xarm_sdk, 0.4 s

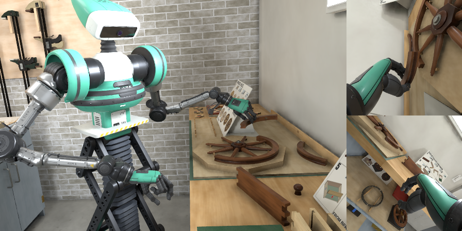R 369 -102 854, 36 20 -91, 58 71 39, 26, tips 15 26 124, 24 67 125, 6 67 125, -10 40 66, -21 39 60. L 359 551 976, 23 61 -76, -97 21 -12, 18, tips 15 -30 124, 24 -63 125, 6 -63 125, -10 -42 56, -22 -42 51. Base. Camera 986 -684 1344, -66 71 -23, 74 67 -7
right.set_servo_cartesian([368.6, -102.4, 854.0, 156.9, 8.3, 137.3])
right.set_gripper_position(232)
right.move_thumb(14.7, 26.1, 124.1)
right.move_index(23.7, 67.3, 125.3)
right.move_middle(6.4, 67.4, 124.9)
right.move_ring(-10.0, 40.2, 66.5)
right.move_little(-21.4, 39.1, 59.9)
left.set_servo_cartesian([359.3, 550.6, 976.1, -170.7, 39.9, -96.5])
left.set_gripper_position(158)
left.move_thumb(15.3, -30.0, 124.0)
left.move_index(24.2, -62.5, 125.0)
left.move_middle(6.0, -63.3, 125.3)
left.move_ring(-10.3, -42.0, 56.0)
left.move_little(-21.8, -42.0, 50.8)
base.move(0.0, 0.0, 0.0)

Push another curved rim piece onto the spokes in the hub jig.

right.set_servo_cartesian([368.5, -102.6, 853.7, 156.9, 8.3, 137.3])
right.set_gripper_position(231)
right.move_thumb(14.6, 26.6, 124.2)
right.move_index(23.7, 67.5, 125.1)
right.move_middle(6.5, 67.5, 124.9)
right.move_ring(-10.1, 40.5, 65.8)
right.move_little(-20.9, 39.1, 59.7)
left.set_servo_cartesian([304.0, 508.5, 964.6, -171.4, 39.3, -114.2])
left.set_gripper_position(26)
left.move_thumb(17.3, -53.2, 116.0)
left.move_index(22.2, -50.7, 121.0)
left.move_middle(5.2, -52.0, 121.0)
left.move_ring(-10.5, -42.2, 55.9)
left.move_little(-21.4, -42.0, 50.6)
